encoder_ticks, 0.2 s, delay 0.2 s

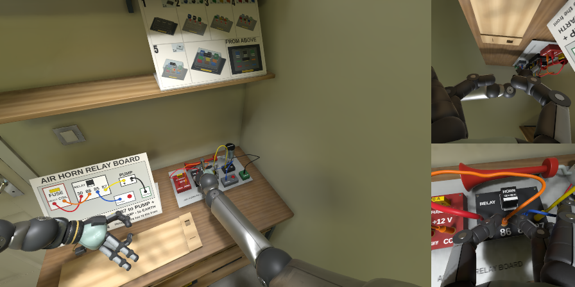R joints 24 -6 -23 63 15 -39 92, 747 -54 65, 75 5 -65, 13 -99 7, 1, tips 0 -9 142, 23 87 141, 0 10 146, -23 78 145. L joints 89 76 -123 116 -21 17 -39, 448 217 187, 20 -72 -67, 97 26 1, 21, tips 0 20 129, 23 -103 129, 0 -19 130, -23 -103 129. Torso joints 905. Base. Camera 136 -12 792, 75 -14 -64, -18 -98 0
2320,1983,1781,2761,2220,1603,3092,1,0,-9,142,23,87,141,0,10,146,-23,78,145,3065,2915,644,3365,1804,2238,1609,21,0,20,129,23,-103,129,0,-19,130,-23,-103,129,905,0,0,2048

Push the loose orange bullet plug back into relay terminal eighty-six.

2319,1980,1783,2770,2222,1584,3087,3,0,-10,142,23,87,141,0,11,146,-23,78,145,3066,2917,644,3367,1803,2238,1609,21,0,20,129,23,-103,129,0,-19,131,-23,-103,129,905,0,0,2048
